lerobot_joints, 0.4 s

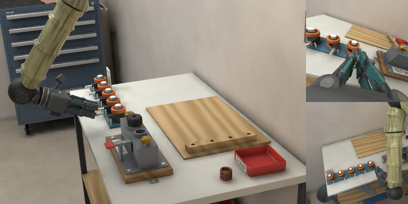R joints 103 -5 20 135 18 99 -10, 555 -73 72, 90 -3 -43, -3 -100 0, 10. Torso joints 811. Camera 311 -1546 686, 28 88 -38, 95 -32 -6
{"j1.pos": 102.9, "j2.pos": -4.9, "j3.pos": 20.0, "j4.pos": 134.5, "j5.pos": 17.8, "j6.pos": 99.0, "j7.pos": -9.7, "grip.pos": 9, "t1.pos": 810.7}

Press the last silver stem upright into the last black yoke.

{"j1.pos": 101.4, "j2.pos": -5.0, "j3.pos": 18.9, "j4.pos": 131.8, "j5.pos": 16.9, "j6.pos": 97.7, "j7.pos": -9.6, "grip.pos": 0, "t1.pos": 810.6}
